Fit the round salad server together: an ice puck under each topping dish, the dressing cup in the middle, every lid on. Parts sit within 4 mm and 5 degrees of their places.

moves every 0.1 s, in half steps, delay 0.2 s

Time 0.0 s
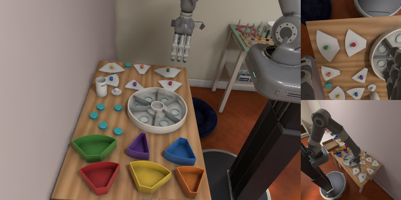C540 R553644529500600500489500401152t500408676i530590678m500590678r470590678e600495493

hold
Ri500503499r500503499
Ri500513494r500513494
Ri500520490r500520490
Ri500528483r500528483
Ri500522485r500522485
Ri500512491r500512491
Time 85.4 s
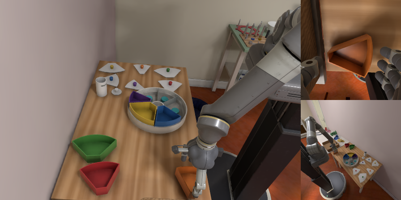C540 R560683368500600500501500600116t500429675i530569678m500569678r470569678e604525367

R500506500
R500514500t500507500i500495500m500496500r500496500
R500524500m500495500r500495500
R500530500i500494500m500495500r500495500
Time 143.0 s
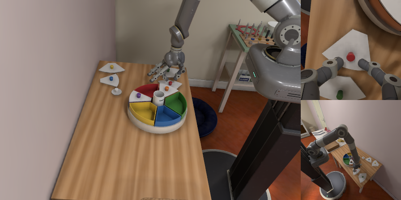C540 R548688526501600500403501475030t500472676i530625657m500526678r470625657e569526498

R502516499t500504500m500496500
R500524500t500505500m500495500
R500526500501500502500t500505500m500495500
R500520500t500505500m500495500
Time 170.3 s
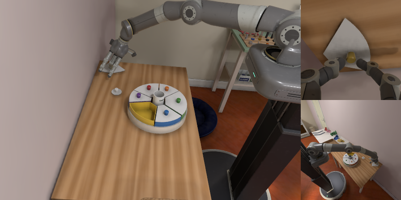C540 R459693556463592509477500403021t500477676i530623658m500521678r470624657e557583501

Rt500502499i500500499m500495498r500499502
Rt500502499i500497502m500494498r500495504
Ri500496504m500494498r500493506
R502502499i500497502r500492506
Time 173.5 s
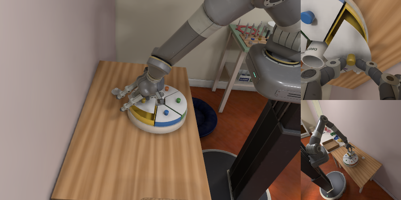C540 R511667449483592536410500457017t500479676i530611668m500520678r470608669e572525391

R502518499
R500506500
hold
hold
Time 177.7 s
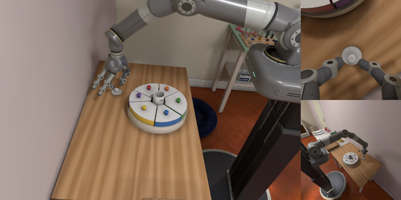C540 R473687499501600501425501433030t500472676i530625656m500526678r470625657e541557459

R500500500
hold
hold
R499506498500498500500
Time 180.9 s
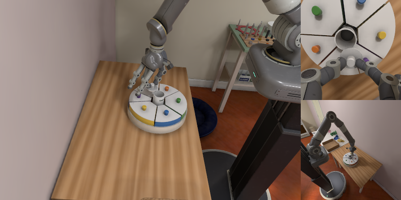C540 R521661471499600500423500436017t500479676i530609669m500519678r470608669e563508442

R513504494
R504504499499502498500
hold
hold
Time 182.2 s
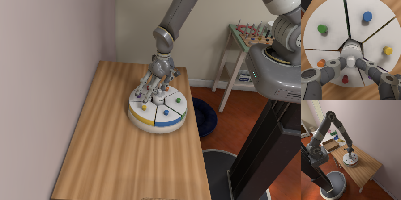C540 R528665468503600502422504437018t500478676i530609669m500520679r470608669e564509439

hold
Rt500498500i500501499r500501499
Ri500508494r500508494
Ri500512491r500512491
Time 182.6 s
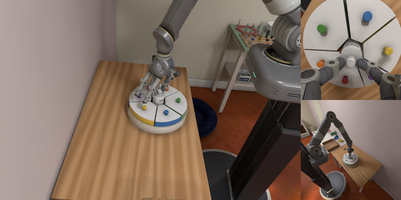C540 R528665468503600502422504437023t500475676i530609669m500522679r470608669e563509439

Ri500512491r500512492
Ri500509493m500500499r500508494
Rr500505496
Ri500503497r500503497
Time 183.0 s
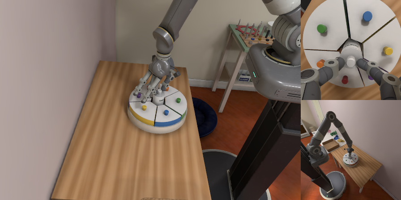C540 R528665468503600502422504437025t500475676i530617663m500523679r470617663e563509439

hold
hold
R500496500
R500490500t500496499i500501500m500504500
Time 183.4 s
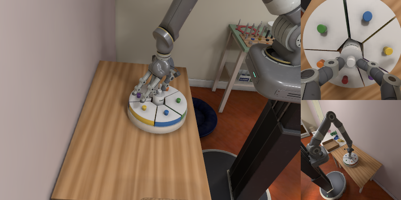C540 R528665468503600502422504437024t500475676i530624657m500523678r470624657e563509439

R502476499t500488499m500513500
R500460500t500480500m500520501
R501440502499500503500t500474500m500525500e539464485
R502426499t500472500m500527500e550454485
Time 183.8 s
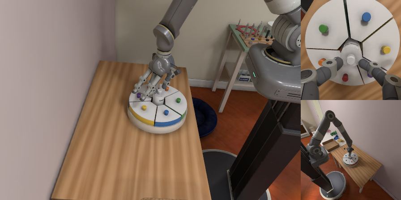C540 R528661467502600502422503437038t500469676i530625656m500530678r470624657e565507438

R502418499498500501500t500471500m500528500e554452492
R501422502498500501500t500471500m500528500e553458495
R501436502t500470499m500528499
R500452500t500474499m500524499
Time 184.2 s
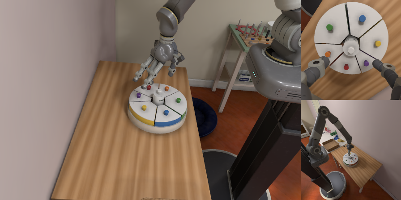C540 R528645467500600501422501437101t500438676i530625657m500562679r470624657e576497436

R497472499t500482499m500515499
R498488501t500492500
R500496500498500501500t500497500
R500500500
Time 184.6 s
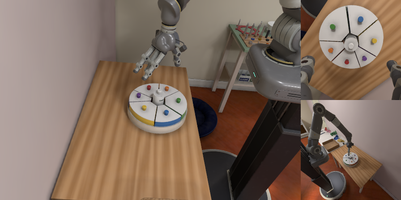C540 R528636467500600501422501437152t500409676i530625657m500590678r470624657e584491435

hold
hold
R500500500
hold
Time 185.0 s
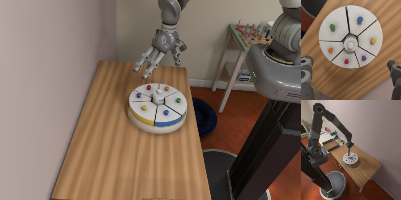C540 R528635467500600500422500437152t500407676i530625657m500591678r470624657e584491436

hold
hold
hold
hold
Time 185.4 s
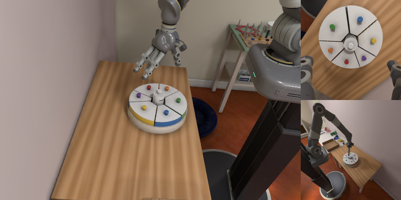C540 R528635468500600500422500437152t500407676i530625657m500591678r470624657e584491436

hold
hold
hold
hold
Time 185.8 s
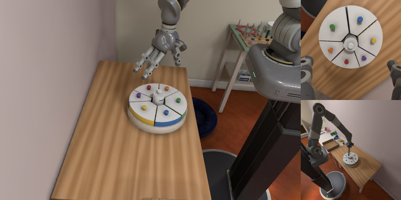C540 R528635468500600500422500437152t500407676i530625657m500591678r470624657e584491436

done
